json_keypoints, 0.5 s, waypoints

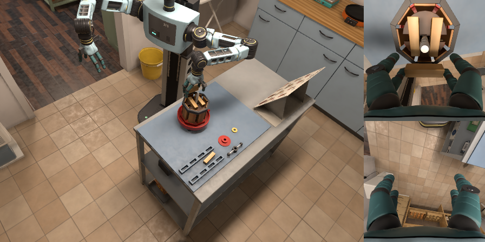R 553 -133 342, 0 0 -100, 0 100 0, 112, tips 19 -66 131, 19 66 131, -19 66 131, -19 -66 131. L 294 352 235, 0 -1 -100, 90 -45 0, 97, tips 19 57 131, 19 -56 131, -19 -47 133, -19 48 133. Base. Camera 1223 767 1285, -54 -27 -80, -54 83 9
{"right": {"points": [553.5, -133.2, 461.6, 553.4, -199.1, 341.6, 553.6, -67.4, 341.5], "thumb": [18.6, -65.8, 131.2], "index": [18.6, 65.7, 131.2], "middle": [-18.6, 65.7, 131.2], "ring": [-18.6, -65.7, 131.2]}, "left": {"points": [294.1, 352.7, 354.9, 345.9, 325.9, 234.9, 241.3, 378.0, 235.0], "thumb": [18.6, 56.7, 131.3], "index": [18.6, -56.4, 131.2], "middle": [-18.6, -47.3, 132.7], "ring": [-18.6, 47.6, 132.6]}, "base": [0.0, 0.0, 0.000]}

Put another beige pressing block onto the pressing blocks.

{"right": {"points": [553.4, -132.9, 461.5, 553.4, -198.7, 341.5, 553.6, -67.0, 341.6]}, "left": {"points": [314.1, 391.4, 337.9, 363.5, 361.8, 217.4, 258.8, 414.1, 218.5], "thumb": [18.6, 56.1, 131.6], "index": [18.6, -56.7, 131.4], "middle": [-18.6, -29.7, 132.5], "ring": [-18.6, 30.2, 132.4]}, "base": [-0.1, 0.1, 0.000]}
